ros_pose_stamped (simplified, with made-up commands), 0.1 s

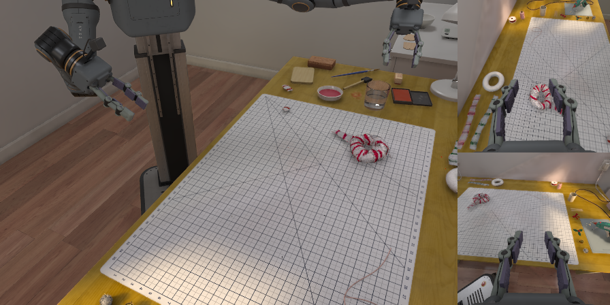R 598 -89 310, 51 67 -54, 80 -60 0, 44. L 537 638 304, 64 -38 -67, -51 -86 0, 60. Camera 1368 -20 730, -78 15 -61, 22 97 -4
right_pose: {position: {x: 0.5978, y: -0.0893, z: 0.3102}, orientation: {x: -0.787, y: -0.391, z: -0.428, w: 0.212}}
right_gripper: {position: 0.0437}
left_pose: {position: {x: 0.5371, y: 0.6384, z: 0.3041}, orientation: {x: 0.880, y: -0.240, z: 0.395, w: 0.107}}
left_gripper: {position: 0.0604}

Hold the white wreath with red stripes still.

right_pose: {position: {x: 0.5978, y: -0.0889, z: 0.2762}, orientation: {x: -0.787, y: -0.390, z: -0.429, w: 0.213}}
left_pose: {position: {x: 0.5375, y: 0.6385, z: 0.2695}, orientation: {x: 0.881, y: -0.240, z: 0.394, w: 0.107}}
